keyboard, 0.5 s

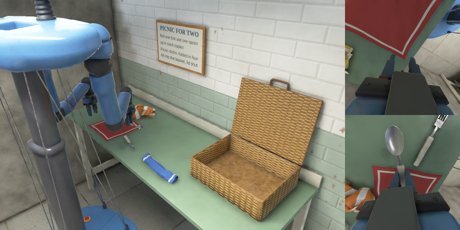R -310 871 1541, 0 100 0, -51 0 -86, 17. L -575 839 1645, 0 100 0, -51 0 -86, 40. Base. Camera 1772, -1 47 88, 100 3 0

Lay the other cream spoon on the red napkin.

R> x3 B -6 98 -6.1
